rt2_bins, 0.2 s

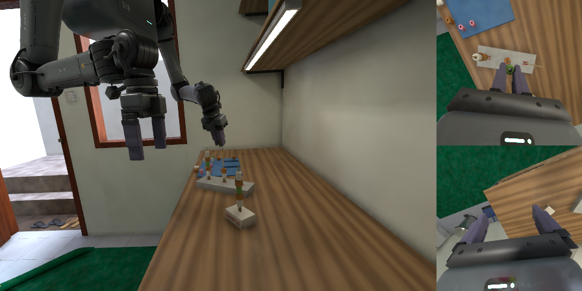R 239 -290 298, 0 0 -100, 0 100 0, 94. L 321 128 226, 13 35 -93, 94 -34 0, 17. Base. Camera 488 -696 394, -20 96 -21, 98 20 -6

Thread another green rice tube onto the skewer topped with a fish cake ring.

0 128 128 128 128 128 128 0 130 134 126 128 128 128 212 128 128 128
